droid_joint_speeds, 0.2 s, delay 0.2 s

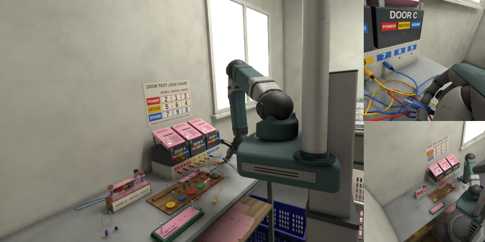R joints 47 57 131 -56 43, 396 -314 56, 51 5 -86, 16 -99 3, 0, tips 18 36 106, 20 56 108, 6 46 62. Torso joints 721. Camera -76 733 527, 58 -79 -18, -81 -57 -10

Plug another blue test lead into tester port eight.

[0.21, 0.16, -0.53, 0.23, 0.25, 1.00, 0.000, 0.000, 0.000, 0.002, -0.006, -0.003, 0.000, 0.000, 0.000, 0.000]
